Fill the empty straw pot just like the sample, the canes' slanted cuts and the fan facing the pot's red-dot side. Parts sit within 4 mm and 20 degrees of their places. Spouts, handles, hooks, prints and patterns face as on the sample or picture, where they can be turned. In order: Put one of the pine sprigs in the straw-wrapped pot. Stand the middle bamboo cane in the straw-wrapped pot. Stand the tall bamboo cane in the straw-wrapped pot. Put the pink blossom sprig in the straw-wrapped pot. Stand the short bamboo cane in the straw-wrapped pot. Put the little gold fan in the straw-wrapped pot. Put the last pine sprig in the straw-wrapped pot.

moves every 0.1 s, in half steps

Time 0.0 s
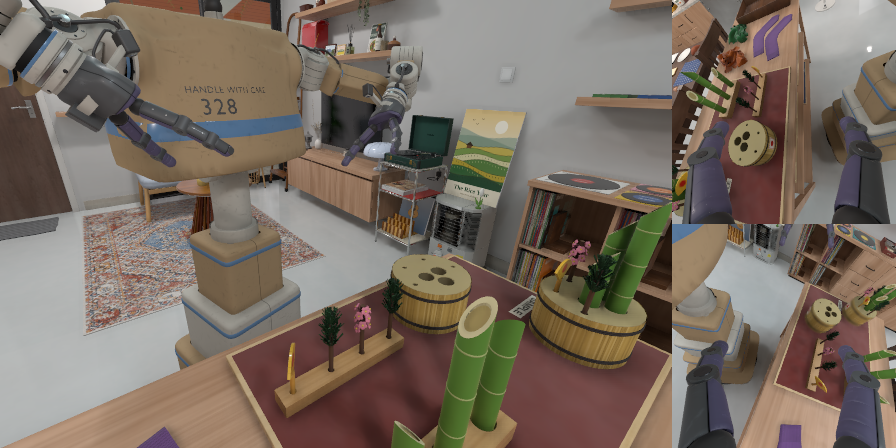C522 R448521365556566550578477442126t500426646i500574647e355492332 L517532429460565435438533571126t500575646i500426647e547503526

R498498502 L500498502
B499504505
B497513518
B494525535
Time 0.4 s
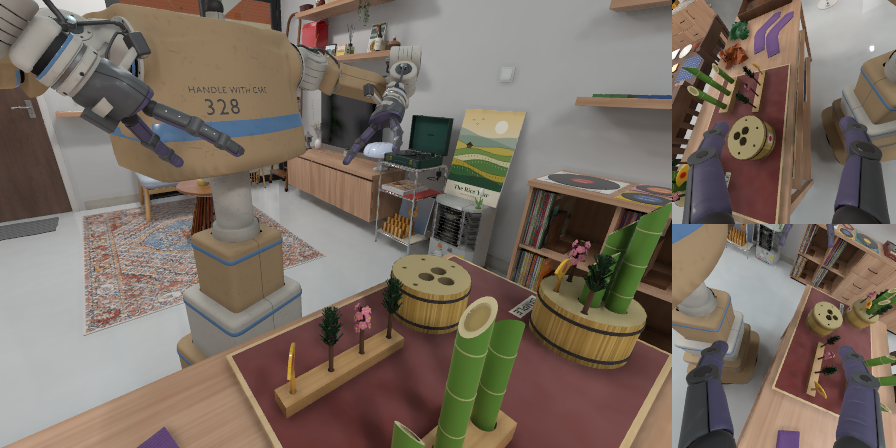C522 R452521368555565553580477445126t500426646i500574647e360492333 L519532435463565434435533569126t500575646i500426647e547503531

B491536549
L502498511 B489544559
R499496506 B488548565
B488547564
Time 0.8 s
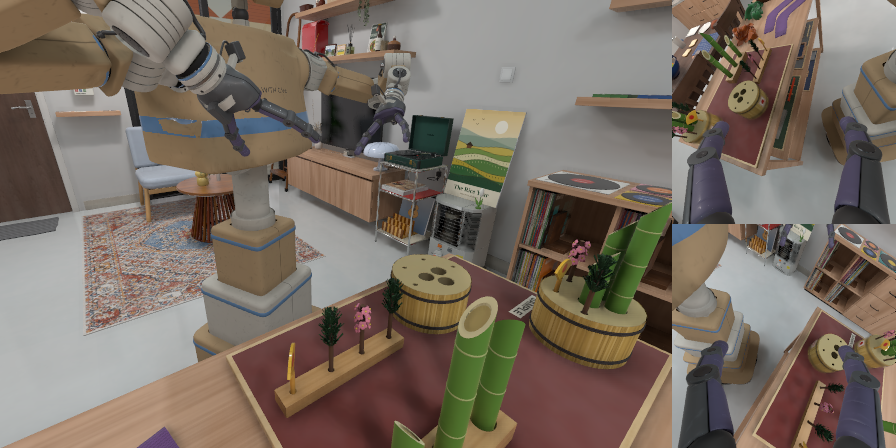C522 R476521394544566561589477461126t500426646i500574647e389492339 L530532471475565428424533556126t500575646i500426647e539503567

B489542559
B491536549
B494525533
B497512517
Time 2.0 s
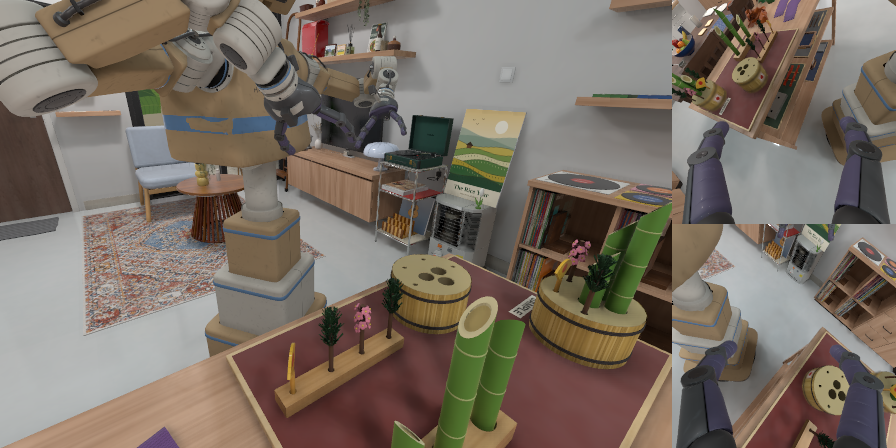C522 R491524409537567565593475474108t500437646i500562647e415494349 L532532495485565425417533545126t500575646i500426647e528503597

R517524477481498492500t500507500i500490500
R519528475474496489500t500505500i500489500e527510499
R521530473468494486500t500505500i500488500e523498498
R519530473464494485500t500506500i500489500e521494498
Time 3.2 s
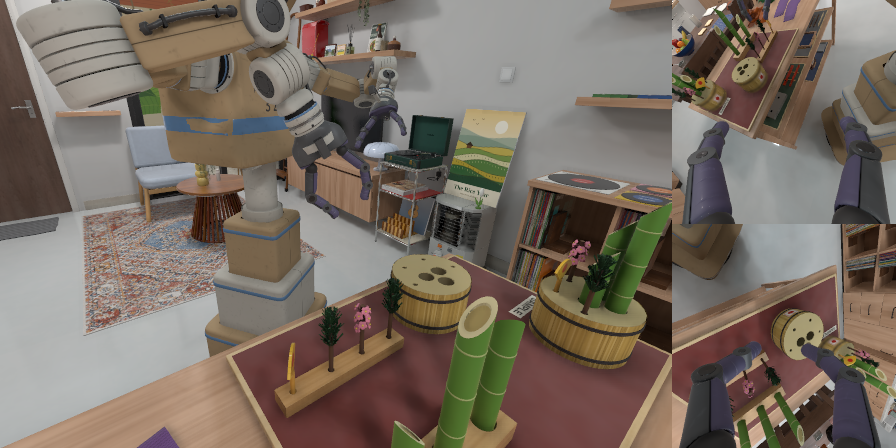C522 R506546389547587511585451522044t500467646i500528647e432492349 L532532495485565425417533545126t500575646i500426647e528503597

R515532474462490497500t500506499i500488497e547492509
R513536474462490499500t500503500i500499500e547494509
R513536476461490501500e553494510
R511538476461488503500i500505501e558492517
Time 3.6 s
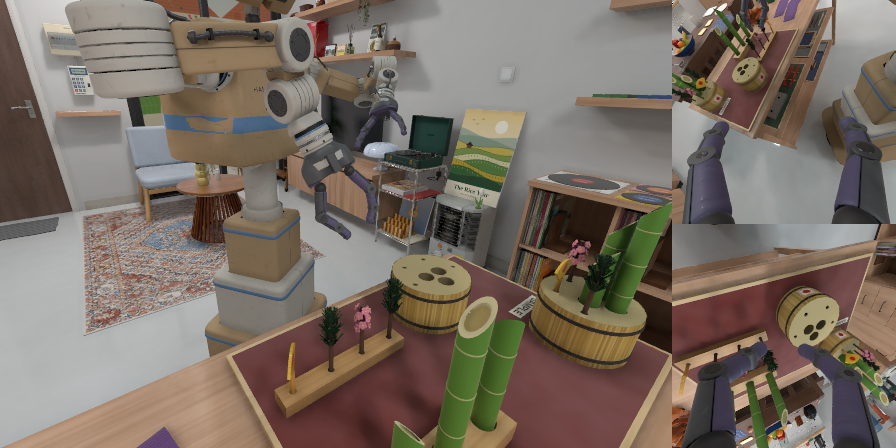C522 R509555383547587490582461543036t500472646i500525647e441490351 L532532495485565425417533545126t500575646i500426647e527503597

R509538475460490505500t500501500e562496518
R507540475460490505500e565490522
R505540474462492507500e570486527
R503540474462492509500e575490534
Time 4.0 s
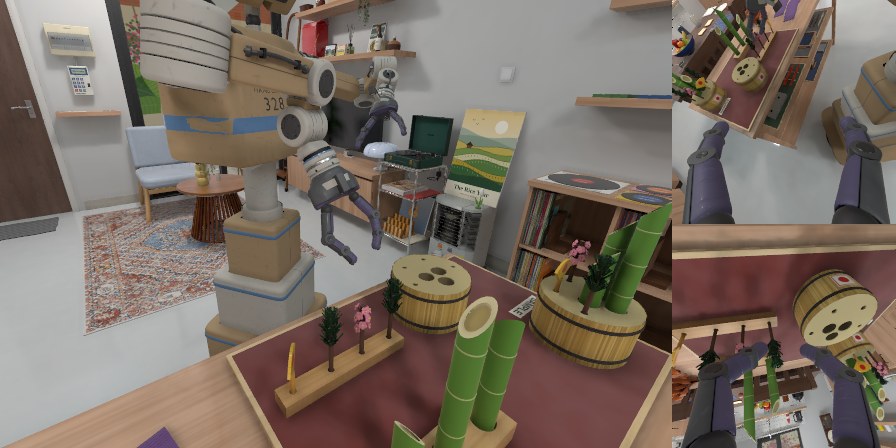C522 R511564376545583468579480558037t500473646i500526647e455488355 L532532495485565425417533545126t500575646i500426647e528503597

R502540476464492509500e574494540
R503542474468492510500e566498541
R503540474476494508500e547502533
R502536476483498505500e529506522 Le505506497
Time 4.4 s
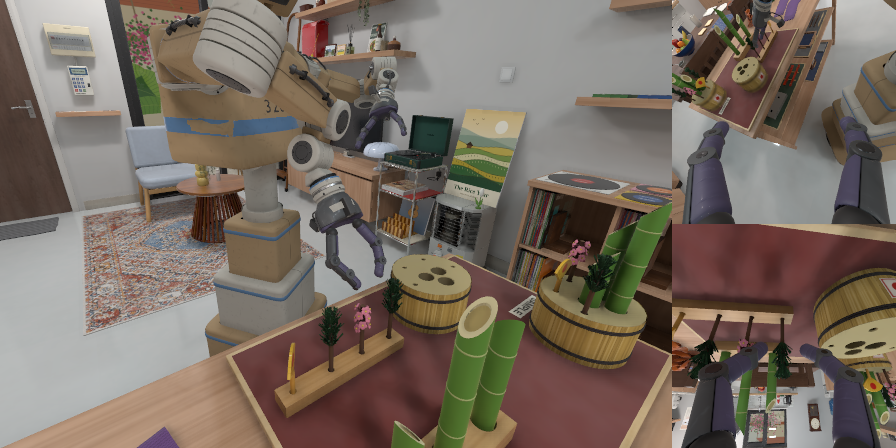C522 R512573371542578454577496564037t500473646i500526647e468488363 L532533496485565425417533545126t500575646i500426647e528504597

R502526480491500504500e514504511
R503520486e502502500 L496496499
R500518488500500500500e491510494
R502510490e493504493
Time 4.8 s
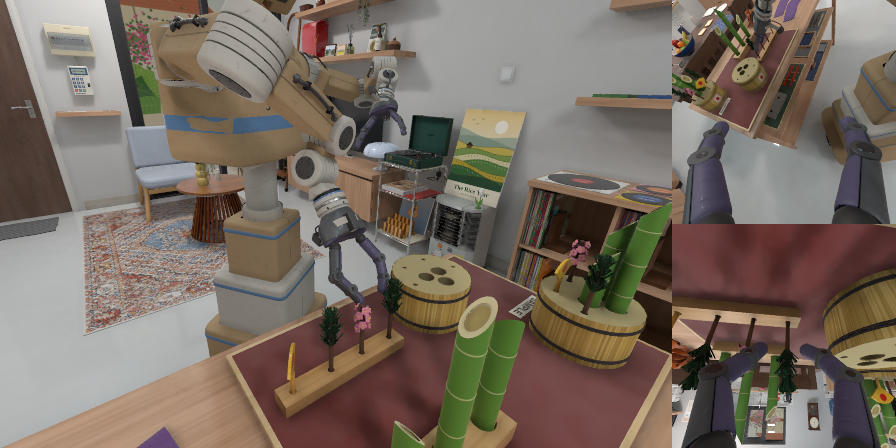C522 R514578367541577450577500564037t500473646i500527647e469489364 L532532495485565425417533545126t500575646i500426647e527503597

Re494504497
hold
hold
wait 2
R496498501
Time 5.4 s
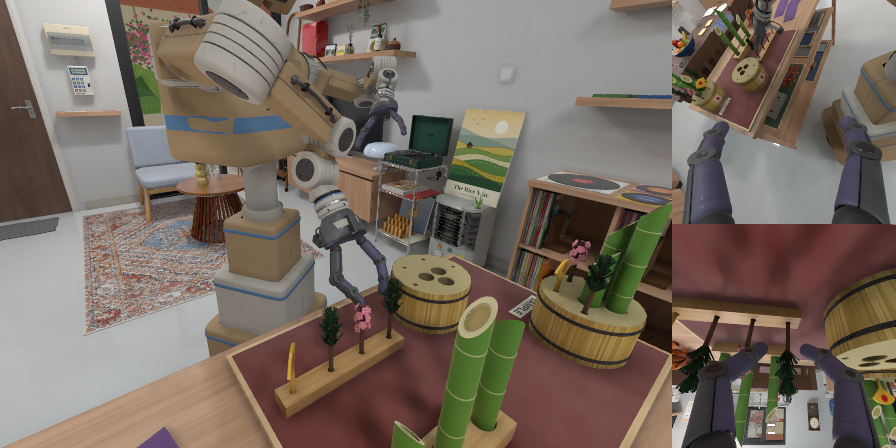C522 R514579367541577451577500564037t500473646i500527647e468489364 L532532495485565425417533545126t500575646i500426647e528503597

R495496503
hold
hold
hold
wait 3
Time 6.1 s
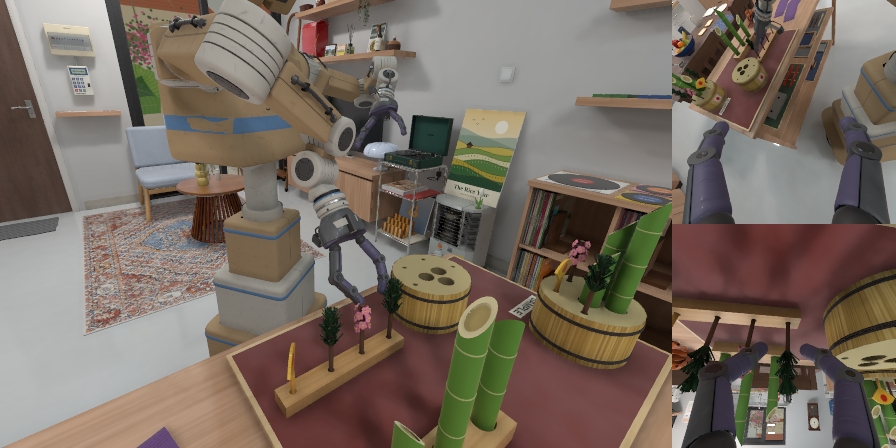C522 R514578367541577451577500564037t500473646i500527647e468489364 L532532495485565425417533545126t500575646i500426647e528503597

R507508493t500505500i500495500
R519520487
R526530480t500505500i500495500
R529534475t500505500i500495500e489528496
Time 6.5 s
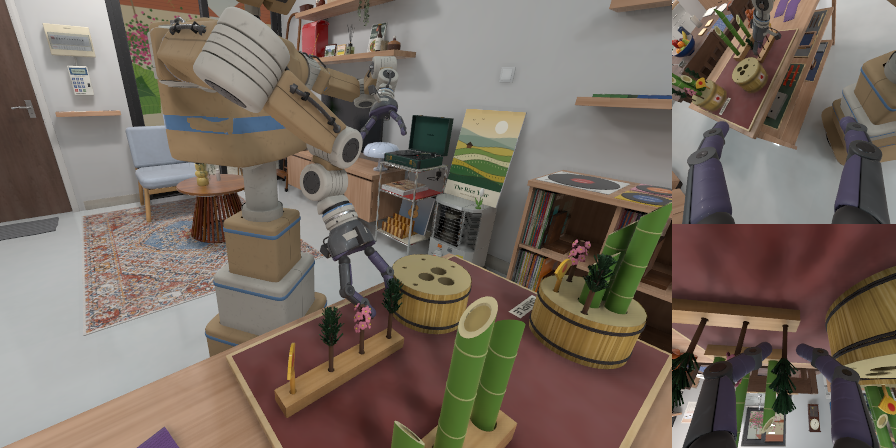C522 R517583364541577451577500564028t500478646i500522647e468492364 L532532495485565425417533545126t500575646i500426647e528503597

R523530476t500505500i500495500e487526493
R514520480t500505500i500495500
R506510489t500505500i500495500
Rt500505500i500495500
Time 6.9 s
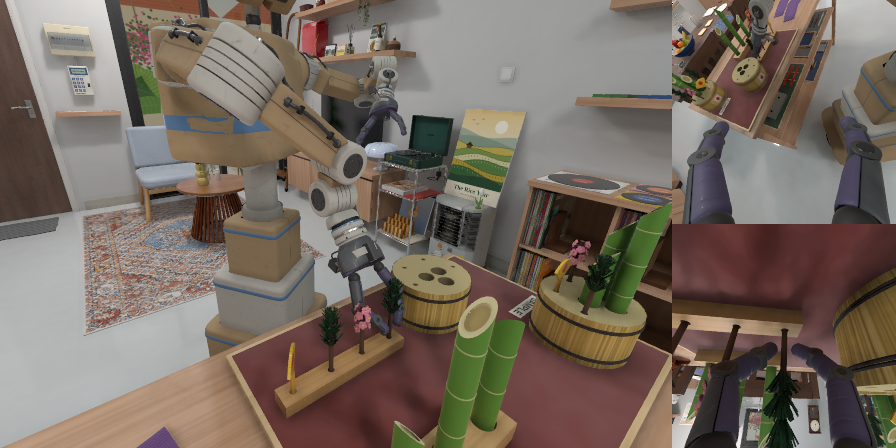C522 R522588360541577451577500564014t500485646i500516647e466496363 L532532495485565425417533545126t500575646i500426647e527503597

Rt500505500i500495500
Rt500505500i500495500
Rt500505500i500495500
Rt500505500i500495500
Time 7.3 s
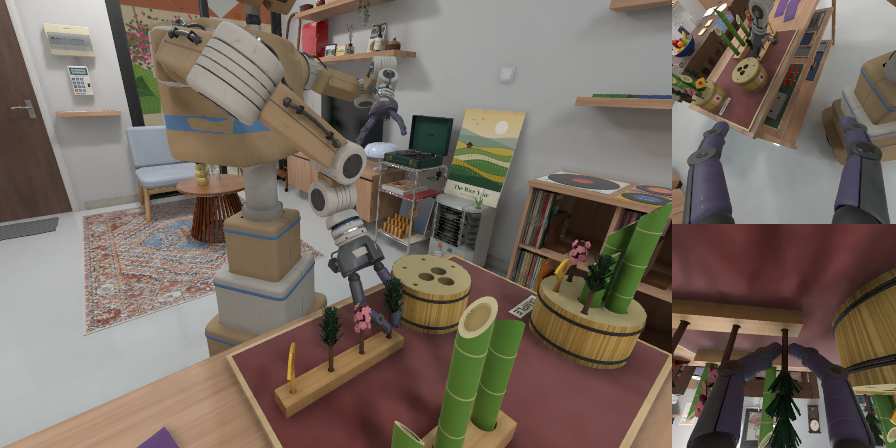C522 R522588360541577451577500564004t500490647i500511647e466496363 L532532495485565425417533545126t500575646i500426647e527503597

Rt500502499i500496498
Rt500505497i500491496
hold
Rt500507497i500491496
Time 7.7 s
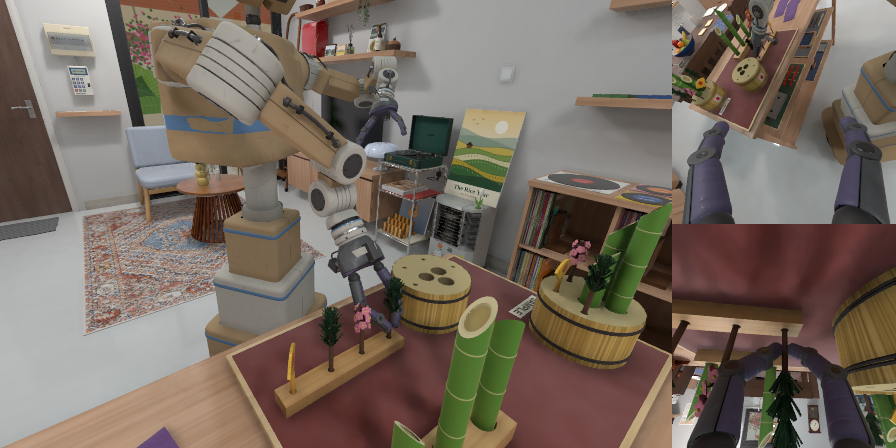C522 R522588360541577451577500564002t500491646i500510647e466496363 L532532495485565425417533545126t500575646i500426647e528503597

Rt500506498
hold
R498494502
R498480502
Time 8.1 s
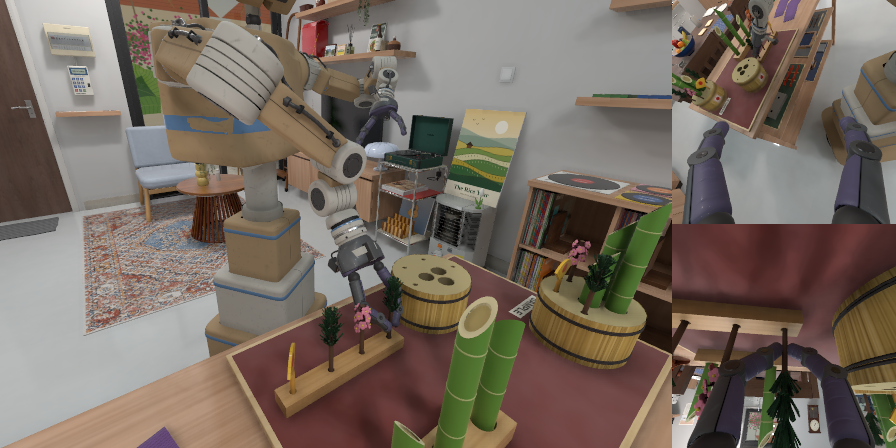C522 R521588360541577451577500564002t500492646i500510646e466496362 L532532495485565425417533545126t500575646i500426647e528503597

R498462500
R500442502498498500500
R506428509
R522424522500496500500
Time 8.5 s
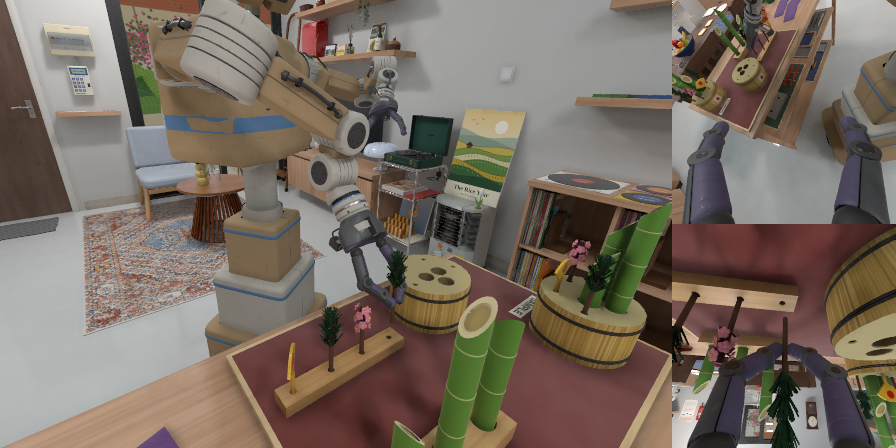C522 R522577361542576451576500565002t500492646i500510646e465490361 L532532495485565425417533545126t500575646i500426647e527503597

R538426536500496500500e536458525
R552440546500496500500e553460541
R563452557500494502500e561458556
R566462559e563468565
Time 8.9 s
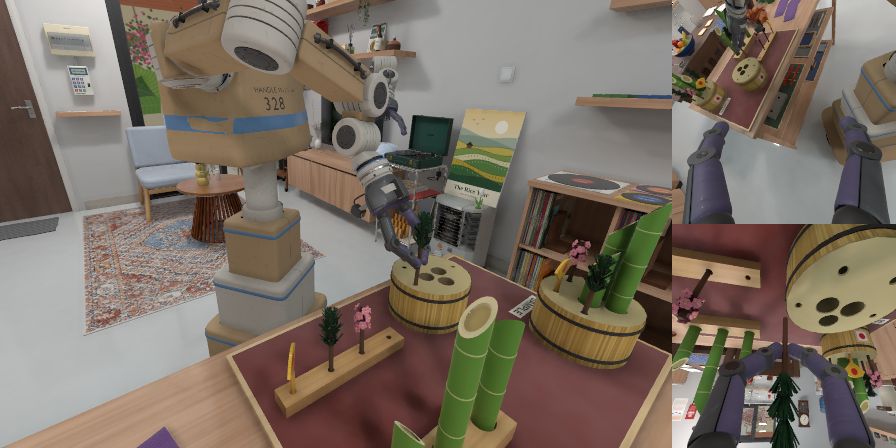C522 R533564370544577453573500568002t500492646i500510646e474481369 L532532495485565425417533545126t500575646i500426647e528503597

R568472562500496500500e559484566
R569486564500494498500
R570496562500494498500
R561504556
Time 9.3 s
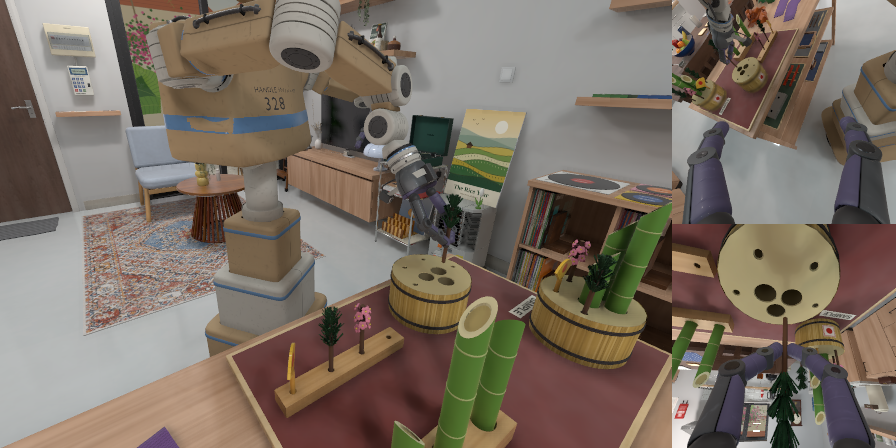C522 R549561384545577454571500571002t500492646i500510646e486479383 L532532496485565425417533545126t500575646i500426647e528503597

R550510546
R531512528
R515512515
R503506505
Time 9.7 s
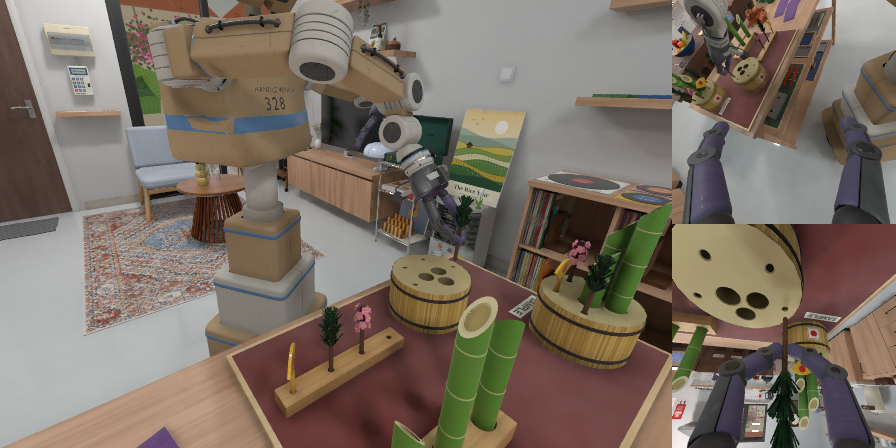C522 R558564392545577454571500571002t500492646i500510646e491483393 L532532496485565425417533545126t500575646i500426647e528503597

R498502500
hold
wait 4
R496496497
hold
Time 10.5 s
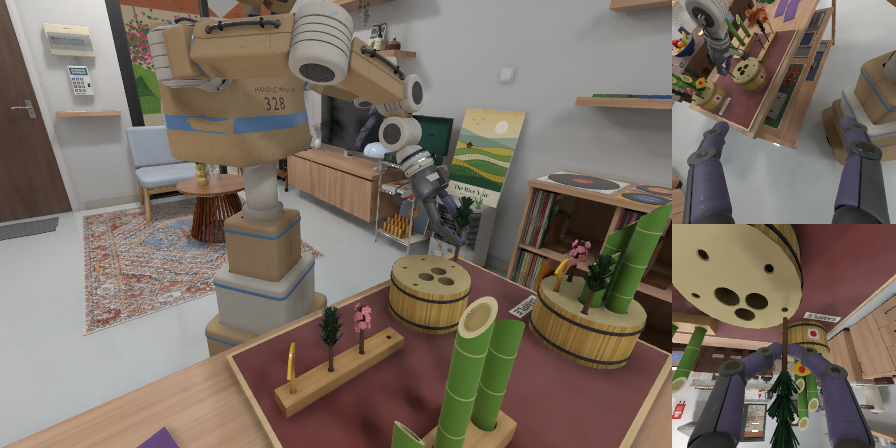C522 R558564391546576455570500571002t500492646i500510646e491484393 L532532496485565425417533545126t500575646i500426647e527503597

hold
R496498499
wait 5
R494504499
R492512500
R494520499
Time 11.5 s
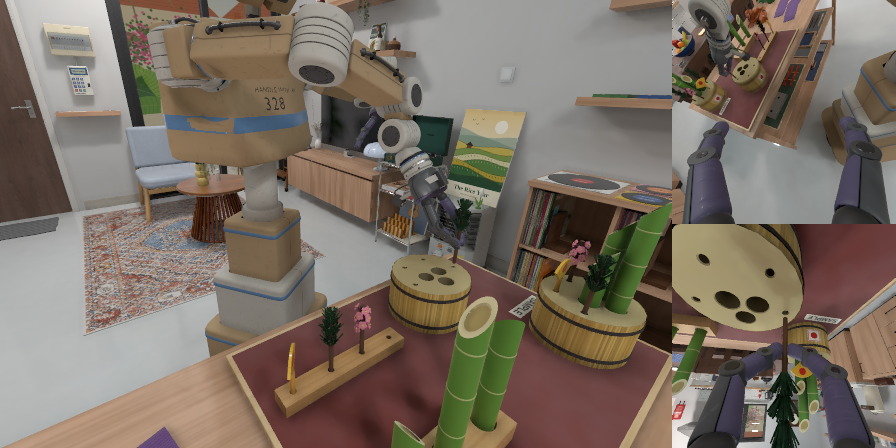C522 R557566391546576455571500571002t500492646i500510646e491485392 L532532496485565425417533545126t500575646i500426647e527503597

R496522499
R496528499
R496530499
R496524499
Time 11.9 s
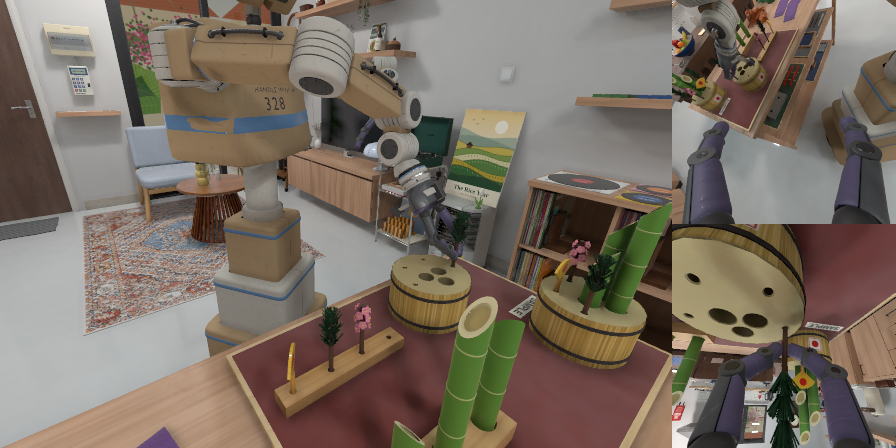C522 R557571391546576454571500571002t500492646i500510646e491489393 L532532496485565425417533545126t500575646i500426647e527503597

R496516499
R496506499
hold
R496498497
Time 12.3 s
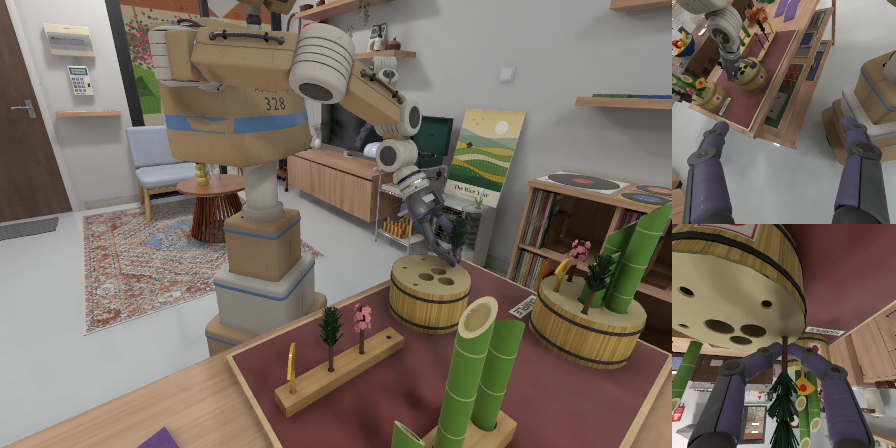C522 R557575392546576455570500571002t500492646i500510646e491491393 L532532496485565425417533545126t500575646i500426647e527503597

hold
Rt500504498i500494498
Rt500501499i500498499
Rt500499500i500501500
Rt500497500i500503500
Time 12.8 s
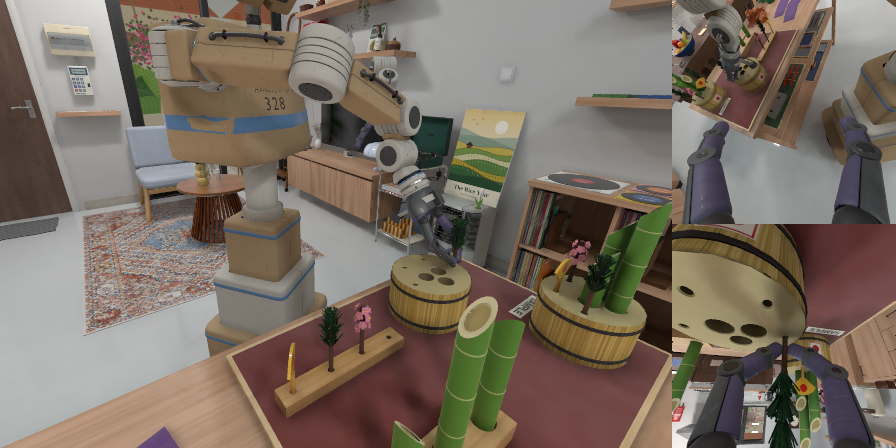C522 R557575391546576455570500571004t500490646i500511647e491491393 L532532496485565425417533545126t500575646i500426647e527503597

Rt500495500i500505500
Rt500483500i500517500
Rt500480500i500518500
hold
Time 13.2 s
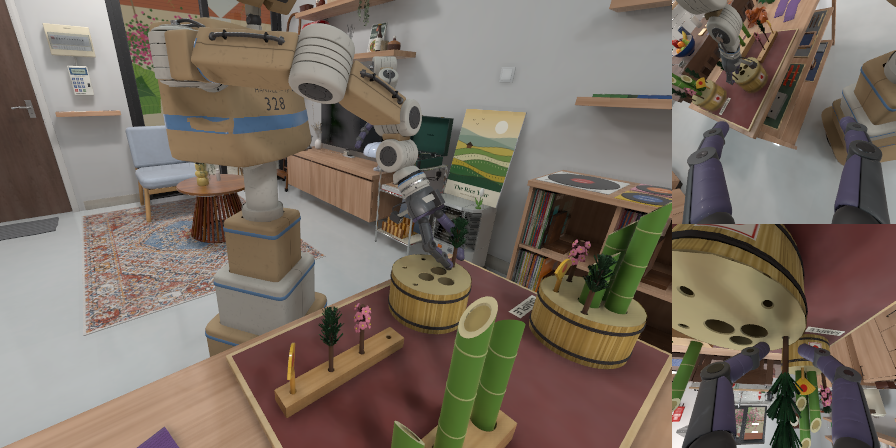C522 R557575391546576455570500571038t500472646i500527647e491491393 L532532496485565425417533545126t500575646i500426647e527503597

hold
hold
hold
hold
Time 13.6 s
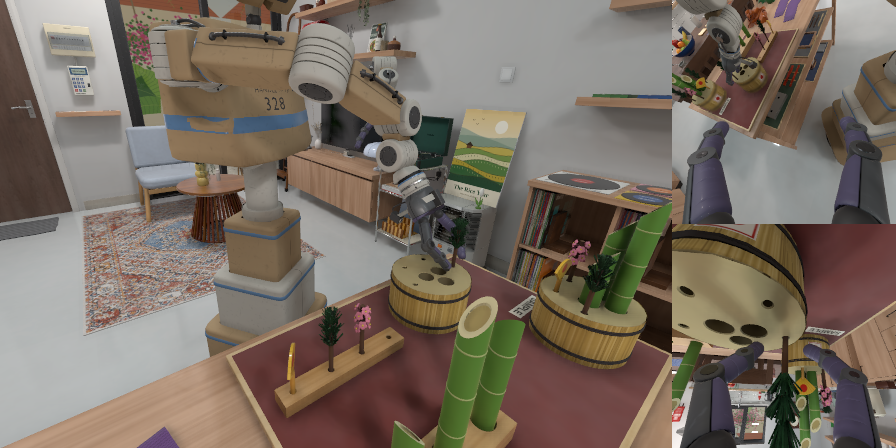C522 R557575391546576455570500571046t500468646i500531647e491491393 L532532496485565425417533545126t500575646i500426647e527503597

R494498501
R482494507e502492502
R470490511
R459484500
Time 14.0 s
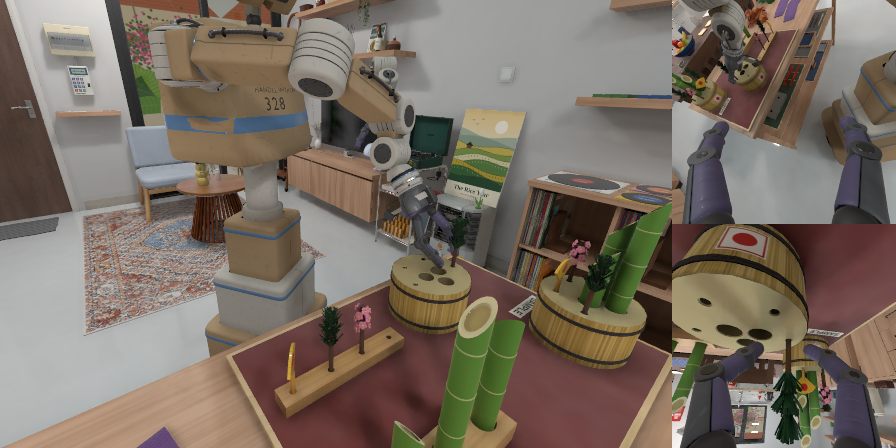C522 R553574393546576455570500571046t500468646i500531647e491489393 L532532496485565425417533545126t500575646i500426647e527503597

R453480477
R451480446
R454478420
R461478405500502500500
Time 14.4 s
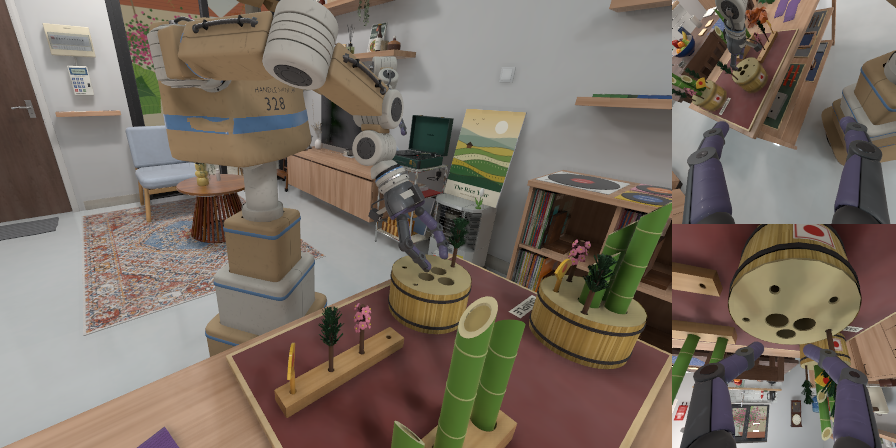C522 R543569380546576455571500571046t500468646i500531647e484485380 L532532496485565425417533545126t500575646i500426647e528503597

R467478402500504500500e447476435
R473478403500506500500
R478478402500506500500
R482476401500504502500
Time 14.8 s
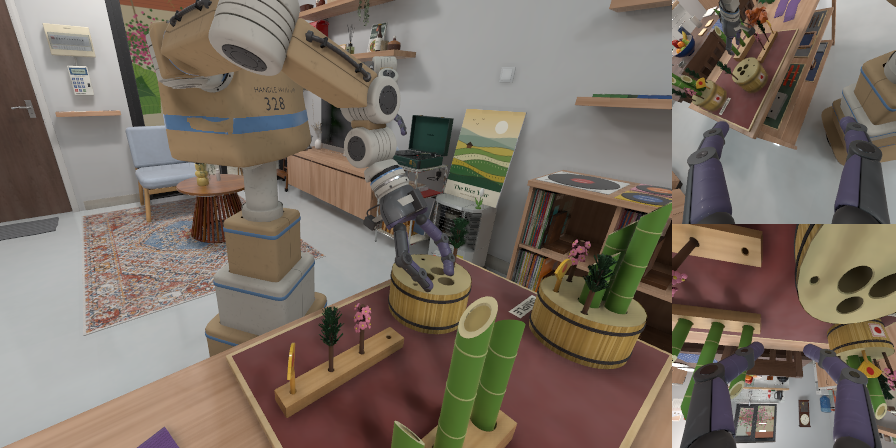C522 R538565358544576453573500568046t500468646i500531647e472481367 L532532496485565425417533545126t500575646i500426647e527503597

R487474398500504502500
R494472401500506500500e462486477
R502470401500506498500
R506472412
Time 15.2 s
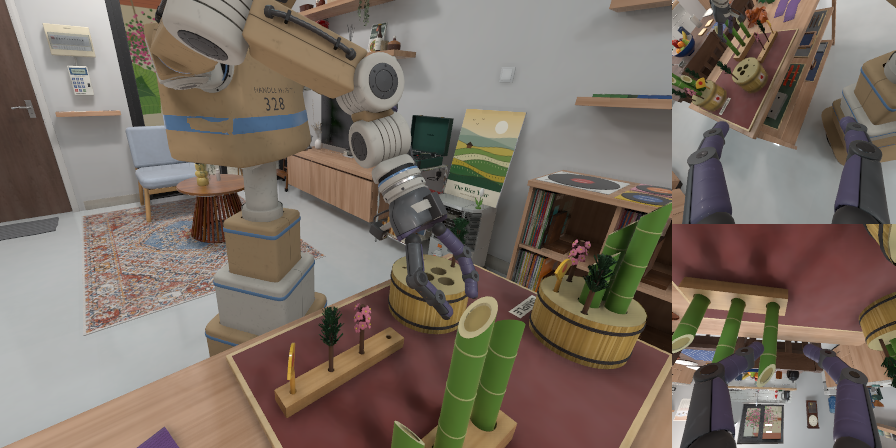C522 R538560339542577452575500566046t500468646i500531647e462478360 L532532495485565425417533545126t500575646i500426647e527503597

R508478426500502500500
R508486445e502514498
R507494465e506514501
R501498484e508510501
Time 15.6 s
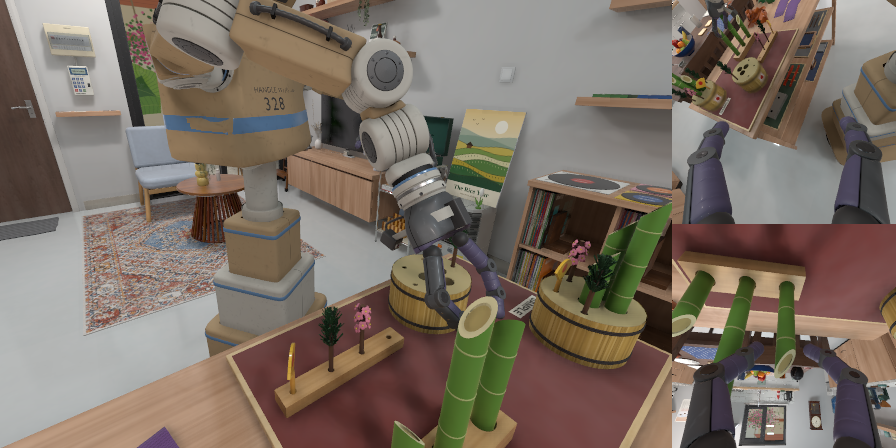C522 R540558325541577452576500565046t500468646i500531647e461480359 L532532495485565425417533545126t500575646i500426647e527503597

R500496498
hold
hold
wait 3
R499496504
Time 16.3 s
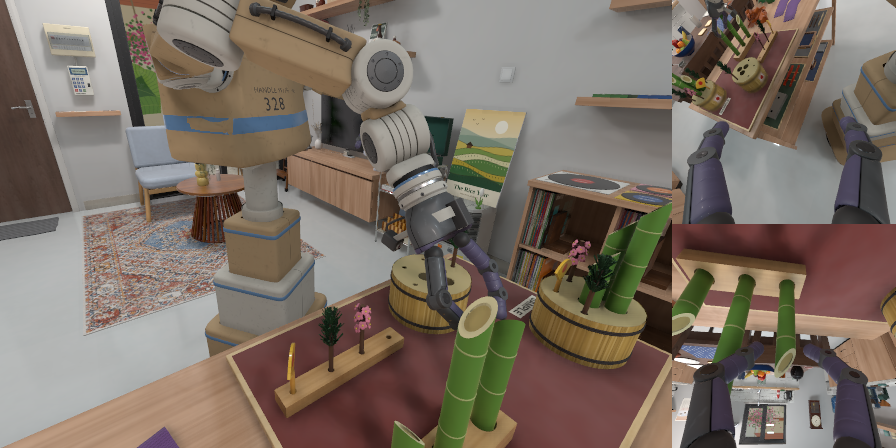C522 R541558325542577451576500565046t500468646i500531647e461480359 L532532495485565425417533545126t500575646i500426647e527503597

hold
R499496504
hold
hold
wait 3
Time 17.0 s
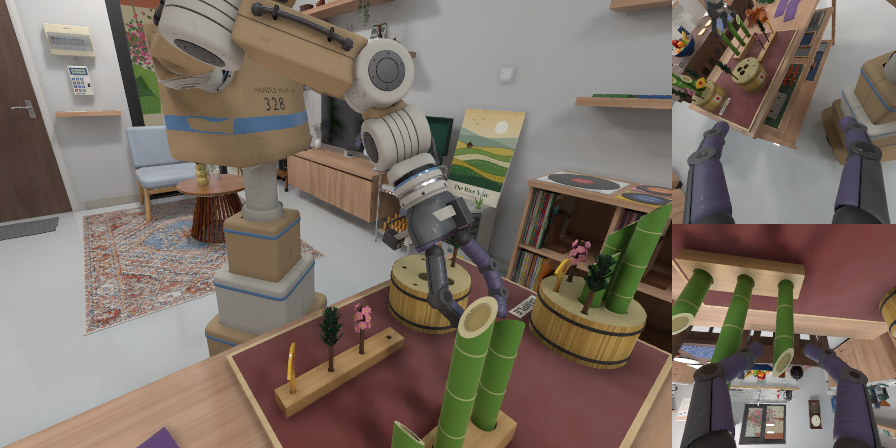C522 R541558325542577451576500565046t500468646i500531647e461480359 L532532495485565425417533545126t500575646i500426647e527503597

R505504493t500505500i500495500
R513512484498500500500
R516514481t500505500i500495500
R513510484t500505500i500495500
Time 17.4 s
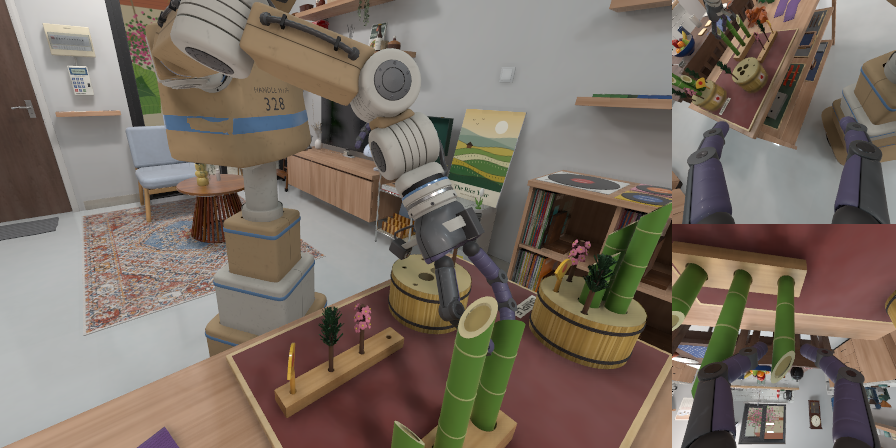C522 R544560322542577451576500565037t500473646i500526647e464483361 L532532495485565425417533545126t500575646i500426647e528503597

R506504491t500505500i500495500
Rt500505500i500495500
Rt500505500i500495500
Rt500505500i500495500
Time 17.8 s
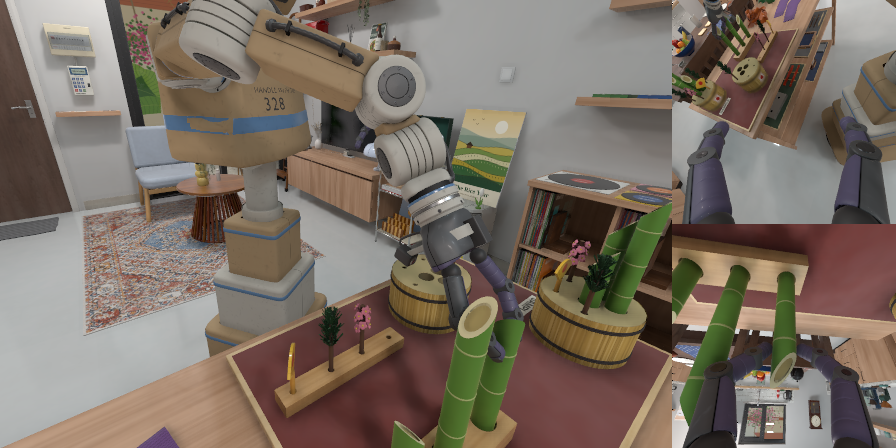C522 R545561321542576451576500565025t500479646i500521647e465484361 L532532495485565425417533545126t500575646i500426647e527503597

Rt500502499i500497499
R498498502t500506497i500490496
Rt500511495i500482493
R498494502t500513495i500481492
R498476502i500482493
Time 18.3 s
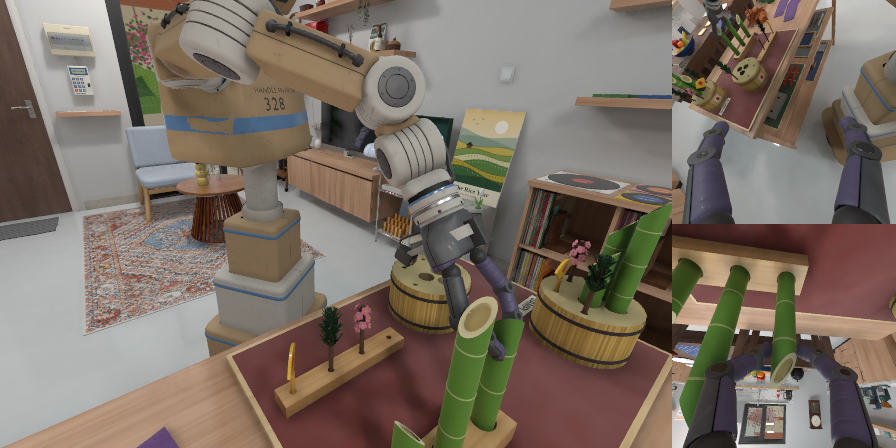C522 R545562321542576451576500565022t500480645i500519646e465484361 L532532495485565425417533545126t500575646i500426647e527503597

R498456502500498500500
R497440506500494500500
R498432512500488500500
R498434534500480500500
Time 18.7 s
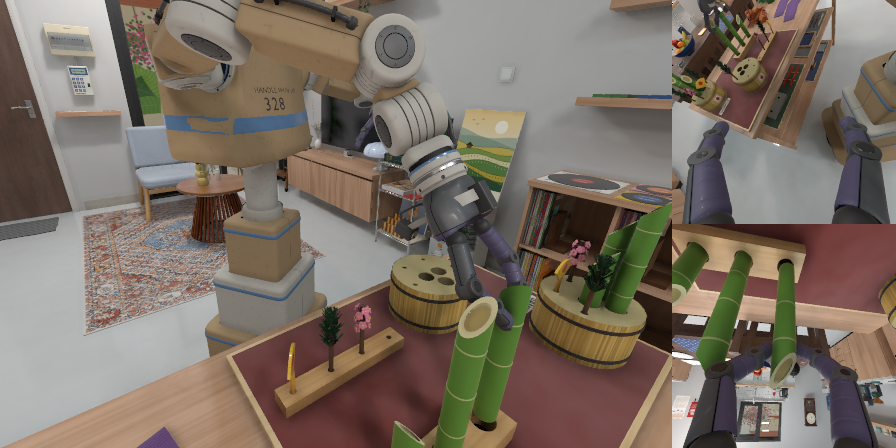C522 R545550322544576453573500569022t500481645i500519646e462478360 L532532495485565425417533545126t500575646i500426647e527503597

R501440561500472500500
R501452582500466500500e477466494
R503466594502464502500e482476497
R503474602502464502500e486486497
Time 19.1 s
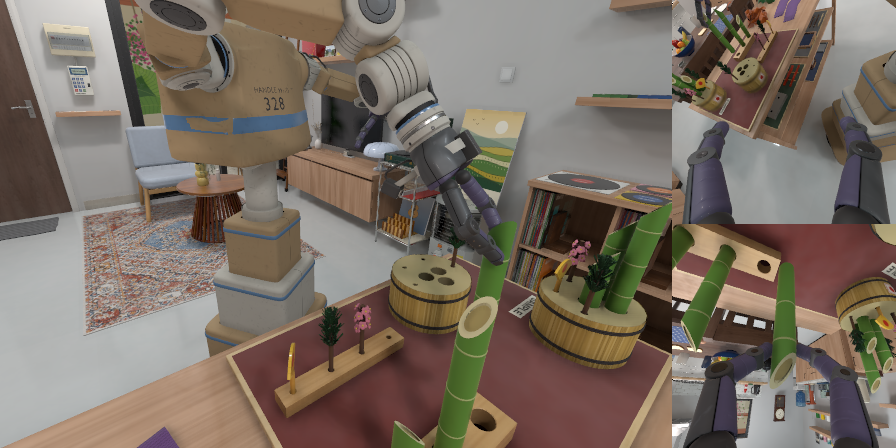C522 R546540339554576465555500584022t500481645i500519646e455471358 L532532495485565425417533545126t500575646i500426647e527503597

R503478604500462500500e492490499
R505482603500462500500e496490501
R505486605502462500500e503490505
R504490607502462500500e509494506
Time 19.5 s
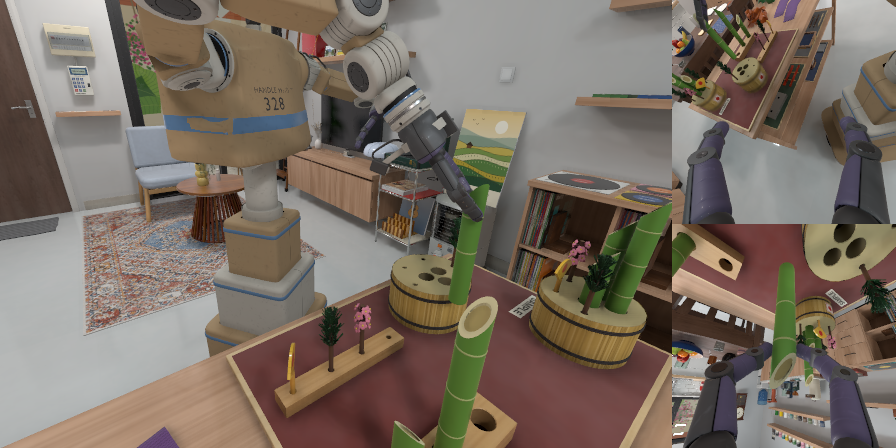C522 R547536361561576481529501596022t500481645i500519646e454468358 L532532495485565425417533545126t500575646i500426647e528503597

R503492604502462500500e513492508
R502494596502468500500
R503498584500476500500
R501506561500486500500
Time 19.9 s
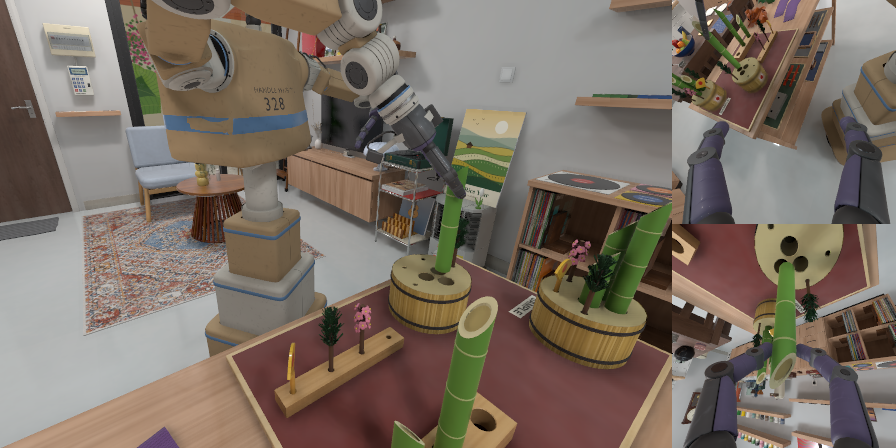C522 R548536380564577495508501600022t500481645i500519646e457467360 L532532495485565425417533545126t500575646i500426647e528503597

R500508533
R499504514502498500500
R497500504
R496498499
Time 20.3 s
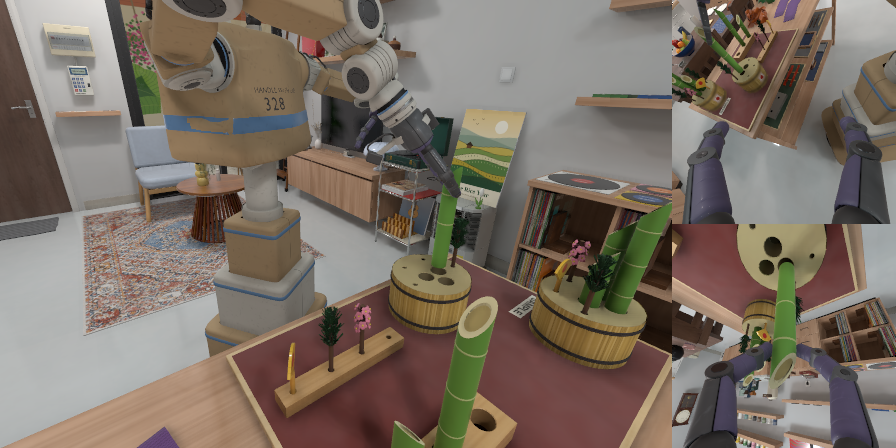C522 R549537387564577498503500600022t500481645i500519646e459467361 L532532495485565425417533545126t500575646i500426647e528503597

hold
hold
hold
hold
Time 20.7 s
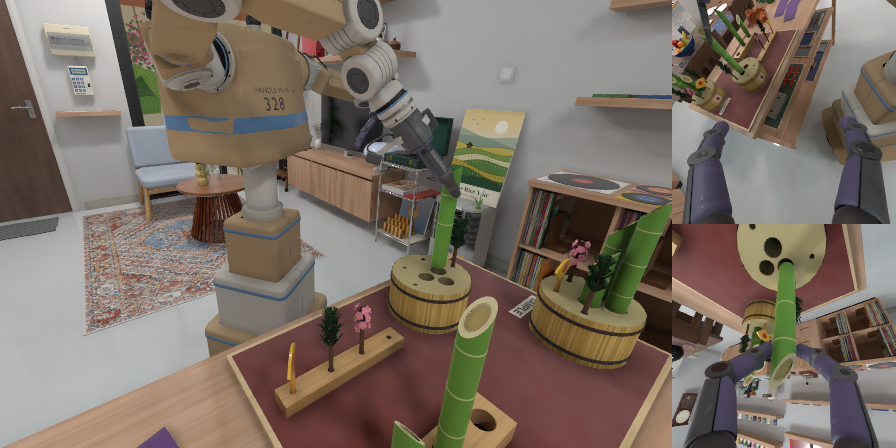C522 R548538387564577498503500600022t500481645i500519646e459467361 L532532495485565425417533545126t500575646i500426647e528503597

hold
R496496497
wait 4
R498498502
hold
hold
hold
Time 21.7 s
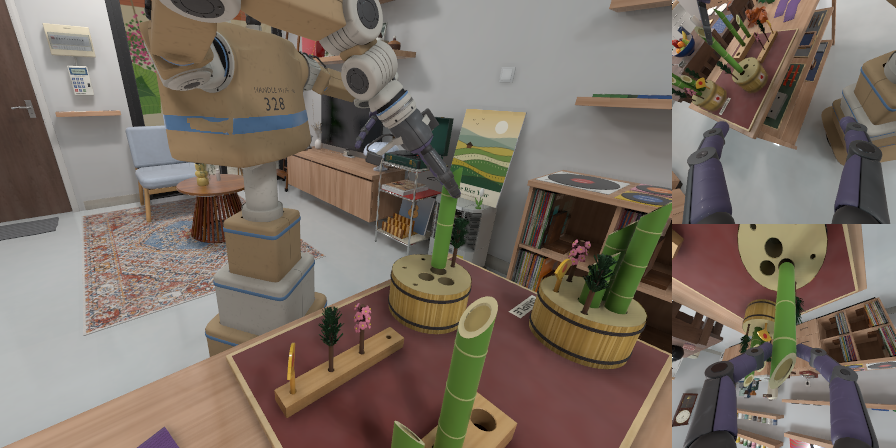C522 R548538387564577498503500600022t500481645i500519646e459468360 L532532495485565425417533545126t500575646i500426647e528503597

R500506500
R500516500498500500500
R500528500
R498536502
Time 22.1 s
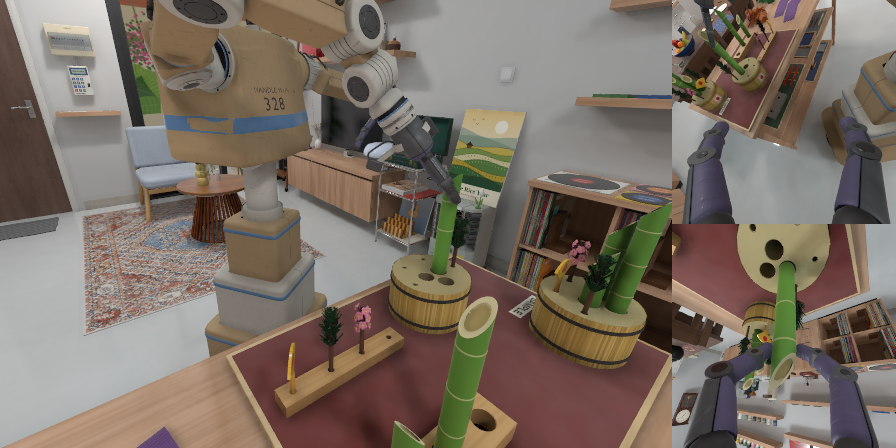C522 R549541387564577497504501600022t500481645i500519646e460470360 L532532495485565425417533545126t500575646i500426647e528503597

R496546501
R496548499
R498538500
R498524502e509510504
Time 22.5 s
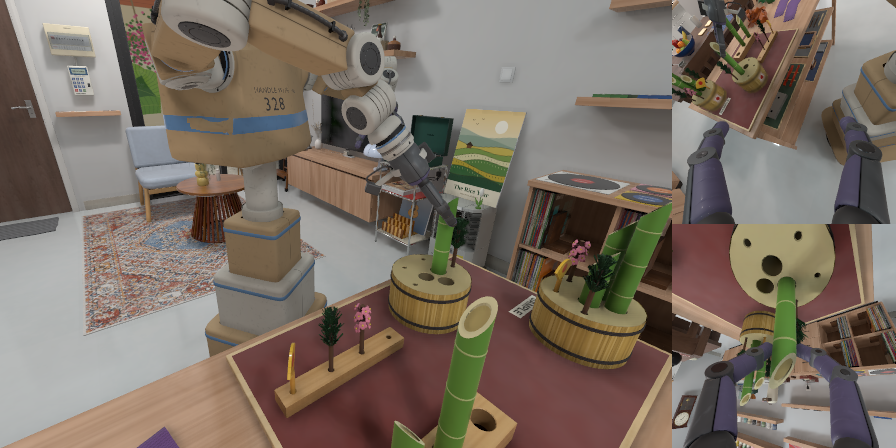C522 R549552387564577497503501600022t500481645i500519646e461476360 L532532495485565425417533545126t500575646i500426647e528503597

hold
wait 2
R498500500
Rt500509497i500487496
Rt500503499i500495499
